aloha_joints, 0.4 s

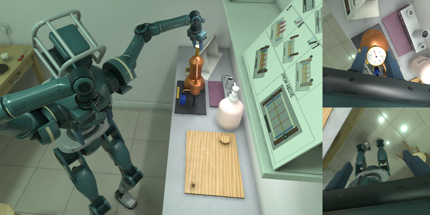R joints 152 33 -110 101 -38 99 -117, 329 -128 488, 0 0 -100, 0 -100 0, 110. L joints 65 119 -59 69 -92 91 -142, 122 784 335, 2 26 -97, 100 -9 -1, 38. Torso joints 424. Base. Camera 871 -408 1117, -49 55 -68, 75 66 -1
[1.137, 2.084, -1.023, 1.211, -1.599, 1.593, -2.480, 0.35, 2.654, 0.583, -1.914, 1.763, -0.659, 1.725, -2.050, 1.00, 0.424, 0.000, 0.000, 0.000]

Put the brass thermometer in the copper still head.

[1.152, 2.088, -1.065, 1.226, -1.592, 1.565, -2.473, 0.26, 2.653, 0.581, -1.914, 1.762, -0.659, 1.725, -2.050, 1.00, 0.424, 0.000, 0.000, 0.000]
